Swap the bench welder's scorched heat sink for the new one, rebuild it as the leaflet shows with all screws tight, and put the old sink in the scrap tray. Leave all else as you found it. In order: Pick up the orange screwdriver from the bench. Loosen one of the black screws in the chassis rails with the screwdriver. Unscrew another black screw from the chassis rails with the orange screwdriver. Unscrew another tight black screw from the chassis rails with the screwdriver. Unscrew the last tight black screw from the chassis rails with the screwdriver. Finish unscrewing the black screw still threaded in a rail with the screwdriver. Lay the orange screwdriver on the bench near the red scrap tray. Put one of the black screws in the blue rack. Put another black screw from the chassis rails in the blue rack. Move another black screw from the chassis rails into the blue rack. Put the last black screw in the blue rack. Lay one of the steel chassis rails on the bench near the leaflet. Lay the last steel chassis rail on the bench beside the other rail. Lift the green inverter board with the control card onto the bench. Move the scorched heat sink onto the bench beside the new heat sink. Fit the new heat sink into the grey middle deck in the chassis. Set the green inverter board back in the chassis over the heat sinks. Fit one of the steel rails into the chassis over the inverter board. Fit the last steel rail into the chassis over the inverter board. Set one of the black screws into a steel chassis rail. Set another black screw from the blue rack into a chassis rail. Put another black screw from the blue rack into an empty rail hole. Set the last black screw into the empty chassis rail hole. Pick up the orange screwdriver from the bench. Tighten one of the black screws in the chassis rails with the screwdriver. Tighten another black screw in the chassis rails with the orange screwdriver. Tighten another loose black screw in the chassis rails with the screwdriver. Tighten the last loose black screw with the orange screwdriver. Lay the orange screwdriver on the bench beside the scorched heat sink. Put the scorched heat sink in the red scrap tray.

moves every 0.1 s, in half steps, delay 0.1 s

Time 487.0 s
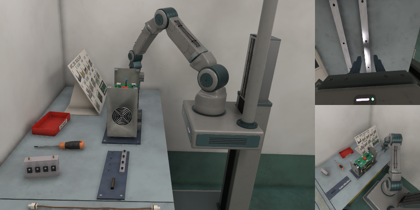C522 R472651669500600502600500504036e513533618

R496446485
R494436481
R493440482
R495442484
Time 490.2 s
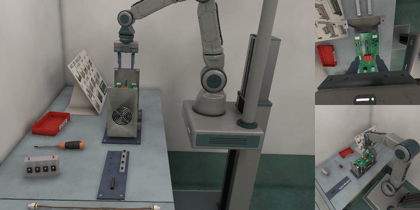C522 R467591580500600502600500504047e547498570

R502526474
R501530486
R501532486
R499532484
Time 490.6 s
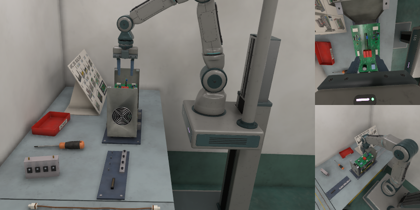C522 R467598575500600502600500504047e545498569

R499530487
R500524493
R500518497
R498514499
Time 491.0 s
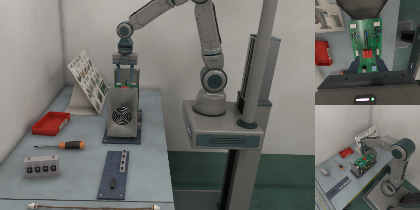C522 R467603573500600502600500504047e542499569

R498514499
R500514500
R503514500
R503510500
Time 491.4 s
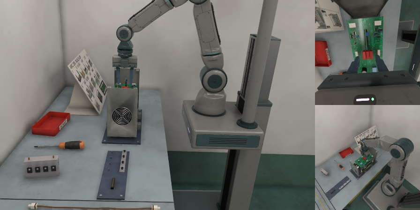C522 R467606573500600502600500504047e541499569

hold
hold
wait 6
R500510500
R500518500
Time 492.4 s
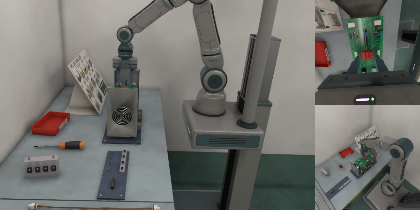C522 R467606573500600502600500504047e540499569

R500522500
R499522502
R499522502
R500522503
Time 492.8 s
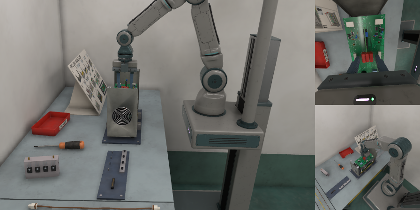C522 R467611573500600502600500504047e537500569

hold
hold
hold
R500500500500500500493
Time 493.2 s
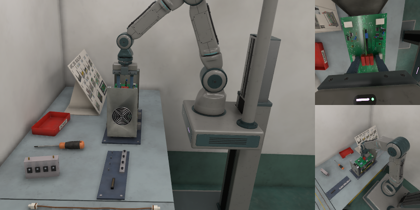C522 R467613574500600502600500504047e536501569

hold
R500500500500500500493
hold
R500500500500500500493
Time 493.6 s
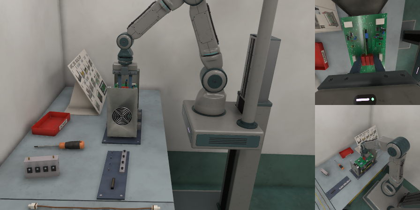C522 R467613574500600502600500504036e536501569

hold
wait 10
R498498499
hold
R499496502
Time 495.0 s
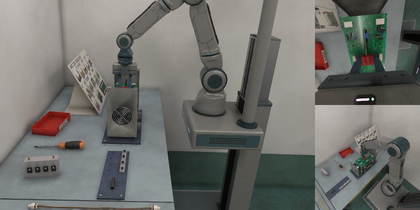C522 R467613573500600502600500504035e536501569

R502494501
R502494501
hold
hold
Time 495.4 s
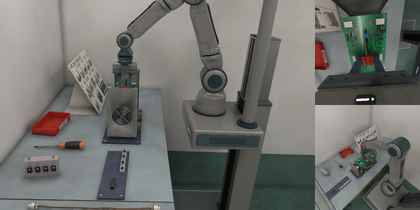C522 R467613574500600502600500504035e537501569

R500496500
R500492500
R500492500
R500494500
R501492498
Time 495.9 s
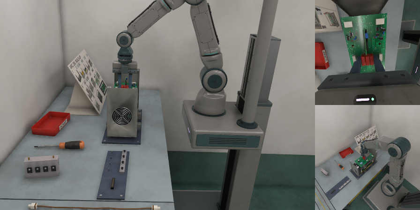C522 R467612574500600502600500504035e537500569

R501492498
R500492500
R500494500
R500496500
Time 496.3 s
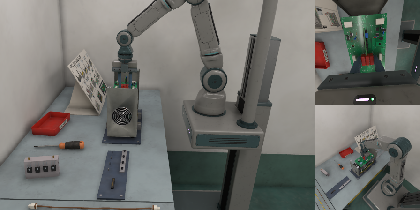C522 R467610573500600502600500504035e538500569

hold
R500498500
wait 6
R498488499
R496478499
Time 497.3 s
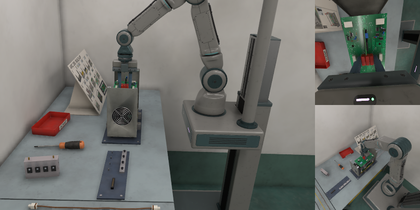C522 R467610573500600502600500504035e539500569

R496476499
R493478500
R471486496
R447496491
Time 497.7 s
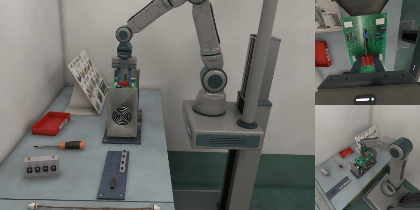C522 R464605573500600502600500504035e538500569

R435502490
R433500493e448522507
R438498494
R436500496
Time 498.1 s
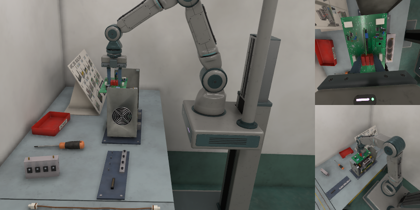C522 R451605571500600502600499504035e527505570

R438502494
R436504496
R437502498
R439502495
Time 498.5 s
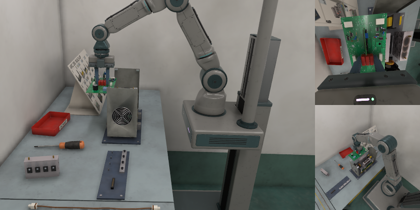C522 R438606570501600502600499504035e516511569

R452512487
R465522480
R471528479
R473530480
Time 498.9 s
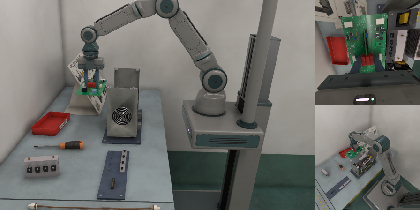C522 R428609567500600502600500504035e508517568

R471532479
R472532477
R483540485
R492550497
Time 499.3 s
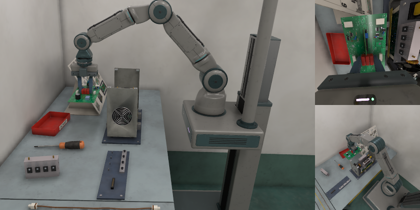C522 R422617562500600502600500504035e501523566

R500558500
R501560498
R500558497
R498554496
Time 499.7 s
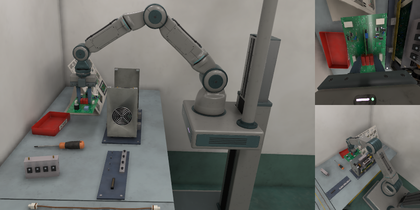C522 R421631562500600502600500504035e497528566

R498554496
R501556496
R500558497e479528505
R500556497
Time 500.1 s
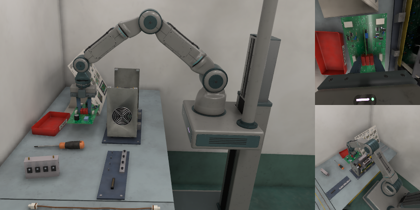C522 R421642561500600502600500504035e492534565

R500540500
R502524501
R503518502
R500518503
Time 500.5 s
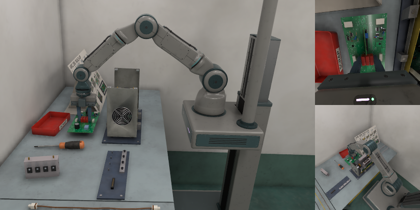C522 R421651561500600502600500504035e490538566

R500518503
R502516501
R500510500
hold
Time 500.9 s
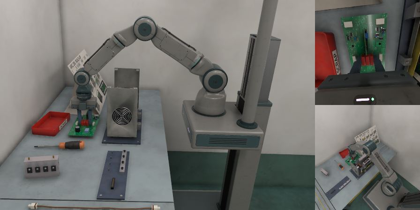C522 R421655562500600502600500504035e488540566

R500498500
hold
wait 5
R500502500
R501504498
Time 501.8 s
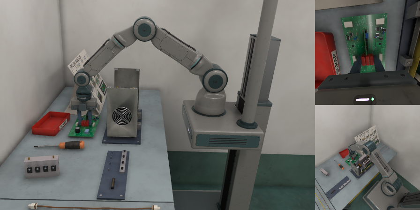C522 R421655562500600502600500504035e488540566

R501506498
R500506500
hold
hold
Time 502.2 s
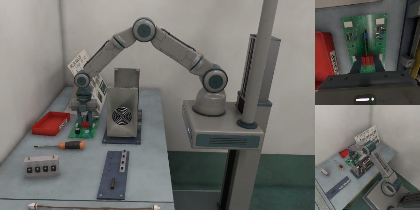C522 R421657561500600502600500504035e488541565

hold
R501500498
R501502498
R503502500
R502502501
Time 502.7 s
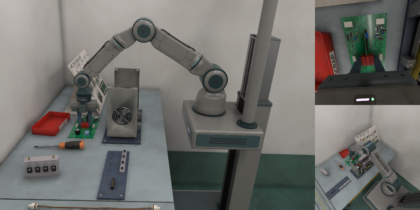C522 R421657561500600502600500504035e488541565

R502500501
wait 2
R500504500
R500506500
hold
